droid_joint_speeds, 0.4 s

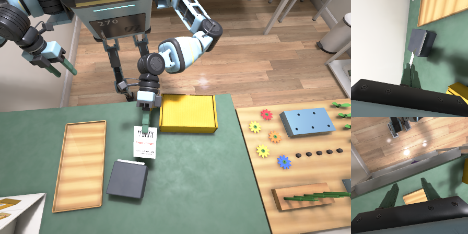R joints 141 66 -89 130 -71 88 -99, 395 -242 169, 7 17 -98, 26 95 18, 60. L joints 113 20 -74 89 -144 60 -37, 710 3 178, 81 -33 -49, -45 19 -87, 0. Torso joints 329. Base. Camera 918 25 707, -38 15 -91, 29 96 4

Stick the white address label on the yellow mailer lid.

[0.01, 0.00, 0.01, 0.00, 0.01, 0.01, 0.00, 0.46, -0.09, 0.75, 0.03, 0.90, 0.00, 0.18, 0.21, 1.00, -0.004, 0.000, 0.000, 0.000]
